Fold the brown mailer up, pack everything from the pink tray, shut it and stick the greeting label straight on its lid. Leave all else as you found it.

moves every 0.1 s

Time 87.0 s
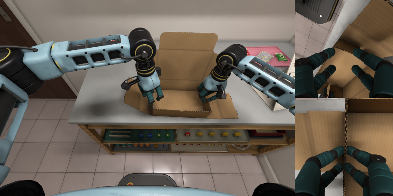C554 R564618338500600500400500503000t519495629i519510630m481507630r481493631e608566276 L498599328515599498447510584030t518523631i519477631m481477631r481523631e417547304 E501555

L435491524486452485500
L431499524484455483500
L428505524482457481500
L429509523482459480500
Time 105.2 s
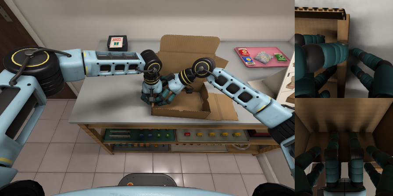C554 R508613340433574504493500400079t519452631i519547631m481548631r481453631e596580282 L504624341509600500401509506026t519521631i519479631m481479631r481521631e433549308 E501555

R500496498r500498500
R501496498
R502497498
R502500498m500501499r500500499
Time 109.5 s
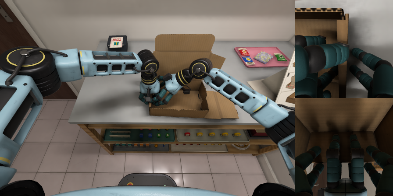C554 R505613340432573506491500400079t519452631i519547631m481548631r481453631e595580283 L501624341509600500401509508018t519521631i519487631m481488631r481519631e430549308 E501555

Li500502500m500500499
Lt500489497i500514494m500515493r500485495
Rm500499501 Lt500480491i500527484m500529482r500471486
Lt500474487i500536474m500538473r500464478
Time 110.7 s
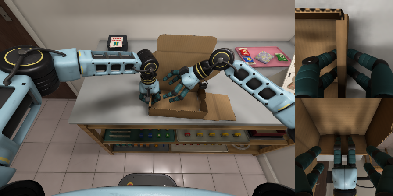C554 R522602338434575505492500400079t519452631i519547631m481547631r481453632e605574276 L501624340509600500401509508003t519511628i519492630m481492630r481511628e430549307 E501555

R563483495 L484500491
R561485493499500499500 L474500487500499500500
R557485490497502500500 L468500484
R543486479490507504500 L467500483499498500500
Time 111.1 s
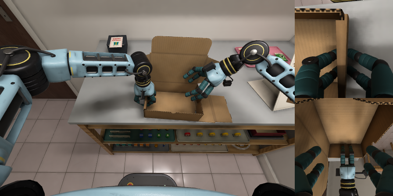C554 R542597336435576505492499400079t519452631i519547631m481547631r481453631e613567266 L494624337509600500401509508003t518511628i519492630m481492630r481511628e422547305 E501555

R523486463480515511500 L467500483499498500500
R505487449471522517500 L467500483
R495486441467526520500 L466499483
R493488450471523518500 L466500482500499500500
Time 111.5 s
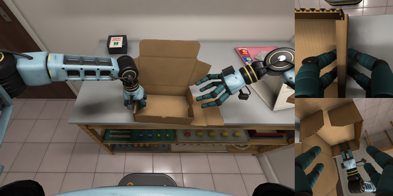C554 R547593322424565502473471408079t519452631i519547631m481547631r481452631e621558252 L483624331509600500401509506003t519511628i519492630m481492630r481511628e411546302 E501555

R494492468481515512500 L466500483499498500500
L467500483
L468500484499498500500
L474500487
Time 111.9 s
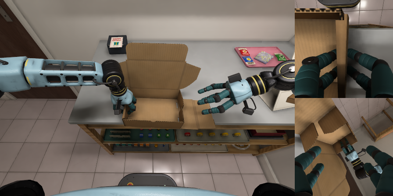C554 R546590315418557502465453419079t519452631i519547631m481547631r481452631e623550245 L472624326509600500401509504003t519511628i519492630m481492630r481511628e400546297 E501555

L483500491
R500500498
hold
R500500499
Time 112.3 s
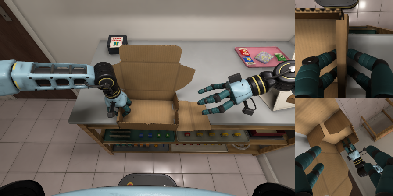C554 R546591315418557502466453419079t519452631i519547631m481547631r481452631e623550245 L468624324509600500400509503003t519511628i519492630m481492630r481511628e397545294 E501555

hold
hold
hold
hold
L499500498
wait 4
Lt500485492m500535473r500470480
hold
hold
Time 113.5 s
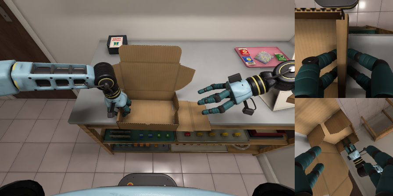C554 R546591315418557502466453419079t519452631i519547631m481547631r481452631e623550245 L468624324509600500400509503003t518511628i519492630m481492630r481511628e396546294 E501555

hold
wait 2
Re493552497 Le501500501
Re487572496
Re480586494
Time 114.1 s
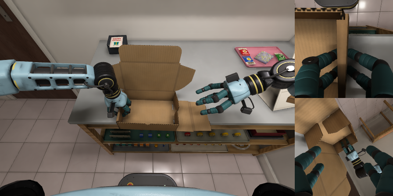C554 R543590314418557499469453417079t519452631i519547631m481547631r481452631e622557246 L468624324509600500400509503003t518511628i519492630m481492630r481511628e396545294 E501555

Re474581492
Re477555498
hold
hold
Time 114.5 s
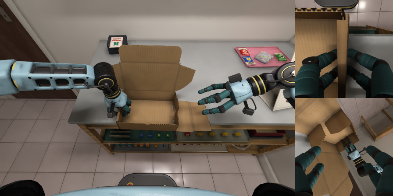C554 R546591315418557502466453419079t519452631i519547631m481547631r481452631e615579244 L468624324509600500400509503003t518511628i519492629m481492630r481511628e396545294 E501555

hold
hold
R500500497498501501500t500502500i500498500m500499500r500502500 Lt500486494i500531478m500534475r500471482
R502503487490508508500t500512500i500488500m500488500r500512500 Lt500493497i500516491m500518490r500485492
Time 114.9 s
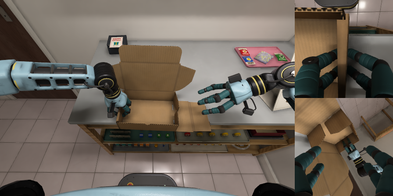C554 R546591314417556502465452420077t519453631i519546631m481547631r481453631e615580244 L468624324509600500400509503003t518512628i519492630m481492630r481511628e397545294 E501555

R504507476480516516500t500508500e492516460 Lt500501500i500499500m500499500r500501500
R506510468473522522500t500504500i500496500m500496500r500504500 Lt500502500i500498500m500498500r500502500
R507511465470524525500t500501500i500498500m500498500r500502500 L499495499t500504500i500496500m500496500r500504500
R507511464469525525500t500513499i500483498m500483498r500517498 L499477499500500503500t500513501i500483500m500483500r500513501
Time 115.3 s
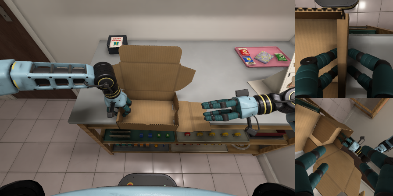C554 R548593305407536510464423447061t519461631i519538631m481538631r481462631e611586228 L468623324509600499400509503011t518515628i519488630m481488630r481515629e396545294 E501555

R507513464469525525500t500504500i500497500m500497500r500503500 L499456499501501506500t500527503i500469500m500469500r500528502
R506523467472522523500t500509499i500487498m500487498r500513498 L501447498501508507500t500530503i500467501m500467500r500530502e507472502
R505536471476519520500t500496501i500506501m500506501r500494501 L505450499501517507500t500520501m500477500
R504551477481515516500 L509464501500532505500t500509500
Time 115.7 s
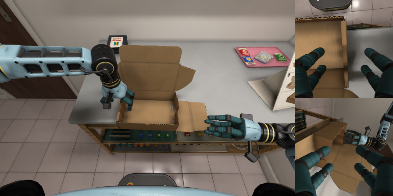C554 R550602295405517526478404483047t519467631i519530631m481530631r481470631e599589206 L469607324502600500401502515073t518545631i519456631m481456631r481543631e398538295 E501555

R503562481484513513500i500507501m500507501r500493501 L513478503500544503500r500505500
R502567484486511511500e473510485 L515488504500553501500
R501569485488510509500e476513493 L517493503500556500500
R500570489491506506500e481517505 L517499503500557500500
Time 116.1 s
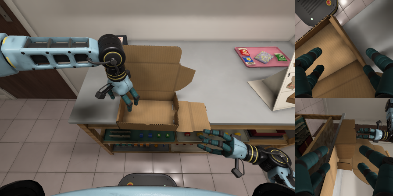C554 R551624290407508537491400500055t519464632i519535631m481535631r481465631e589593199 L474603325500600500427500568077t518547631i519453631m481453631r481546631e403536297 E501555

R500569495e487520516 L517504503501557500500
R500563504 L517508504501557500500
R500554510 L516512504501555500500
R499535509 L513524502500544500500
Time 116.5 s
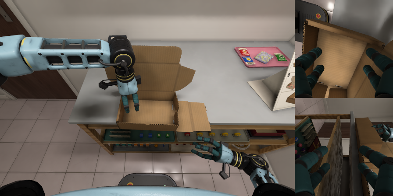C554 R551643291408507538494400503055t519464632i519535631m481535631r481465631e585600207 L479605327500600500476500597077t518547631i519453631m481453631r481546631e408538300 E501555

L508539501500530499500
L504553499500516499500
L501559499
L499547498501502500500
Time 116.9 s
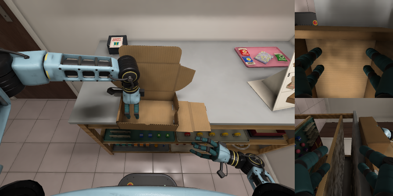C554 R551647292408508537492400503055t519464632i519535631m481535631r481465631e585602209 L481620327500600499504501600077t518547631i519453631m481453631r481546631e412545303 E501555

R500500500 L499530499
L499516499
L499510499
L499508499r500501500
